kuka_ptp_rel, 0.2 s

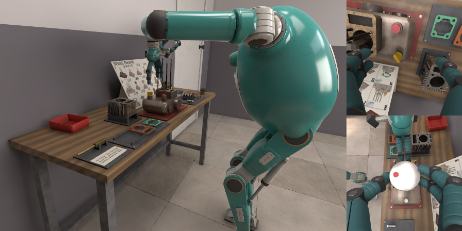R joints 98 60 -55 92 116 -69 52, 540 -39 1027, 0 67 -74, 100 1 1, 42, tips 0 -30 145, 12 29 146, -12 29 146. L joints 99 53 -67 92 91 -86 -24, 536 112 888, 0 -10 -99, -10 99 -10, 110, tips 0 64 145, 12 -63 146, -12 -62 147. Torso joints 419. Base. Camera 7 1038 1063, 39 -86 -33, -91 -42 4

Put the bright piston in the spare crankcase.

R: PTP_REL {A1 -2.52, A2 -2.73, A3 -3.44, A4 0.53, A5 -3.09, A6 5.21, A7 -0.34}
R: GRIP(27.4)
L: PTP_REL {A1 -0.12, A2 -0.05, A3 -0.05, A4 -0.10, A5 -0.02, A6 0.09, A7 -0.09}
L: GRIP(110.5)
